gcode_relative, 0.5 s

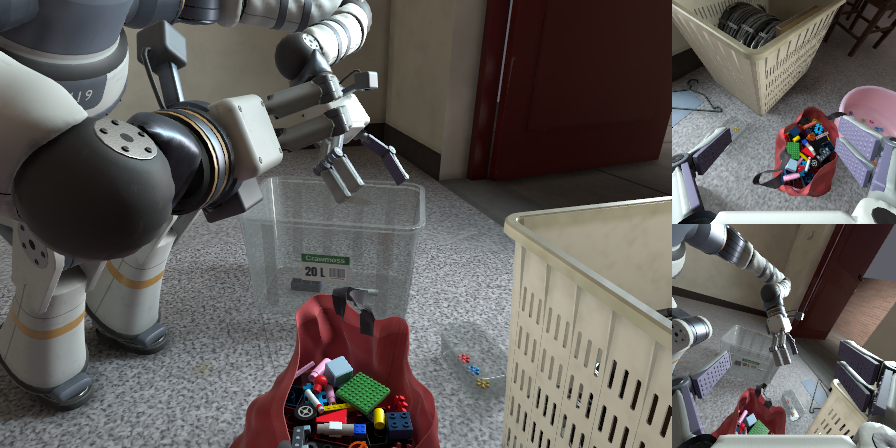R 500 -70 520, -26 96 -8, 89 27 37, 120. L 509 152 396, 69 -20 -70, -14 -98 13, 120. Camera 771 -429 618, -45 80 -40, 87 50 0

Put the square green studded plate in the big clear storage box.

T2 G91 G1 X-25.8 Y-5.5 Z-22.1 A7.1 B7.1 C-1.7 S120.0
